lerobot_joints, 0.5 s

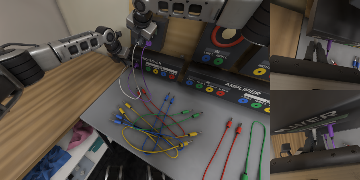R joints 103 11 -99 69 76 -70 97, 623 -20 1020, 55 4 -83, -46 -82 -34, 10. L joints 80 19 -82 62 83 -60 14, 627 45 890, 33 -37 -87, -49 -85 18, 10. Torso joints 374. Base. Head 0 49. Camera 116 1 1245, 66 0 -75, 0 -100 0
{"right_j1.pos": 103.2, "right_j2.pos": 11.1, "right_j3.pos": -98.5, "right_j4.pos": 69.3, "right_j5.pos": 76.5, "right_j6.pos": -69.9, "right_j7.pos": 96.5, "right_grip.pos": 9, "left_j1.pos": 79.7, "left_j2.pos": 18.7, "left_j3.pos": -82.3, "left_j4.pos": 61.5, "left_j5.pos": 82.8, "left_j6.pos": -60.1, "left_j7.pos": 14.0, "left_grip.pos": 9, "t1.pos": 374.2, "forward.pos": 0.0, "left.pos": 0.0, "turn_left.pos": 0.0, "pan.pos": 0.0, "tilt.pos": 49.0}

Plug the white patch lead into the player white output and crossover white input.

{"right_j1.pos": 102.2, "right_j2.pos": 11.3, "right_j3.pos": -98.6, "right_j4.pos": 65.0, "right_j5.pos": 75.4, "right_j6.pos": -68.2, "right_j7.pos": 93.5, "right_grip.pos": 0, "left_j1.pos": 79.9, "left_j2.pos": 13.5, "left_j3.pos": -81.4, "left_j4.pos": 52.8, "left_j5.pos": 83.4, "left_j6.pos": -59.1, "left_j7.pos": 10.4, "left_grip.pos": 0, "t1.pos": 374.5, "forward.pos": -0.4, "left.pos": 0.2, "turn_left.pos": 0.0, "pan.pos": 0.0, "tilt.pos": 48.9}
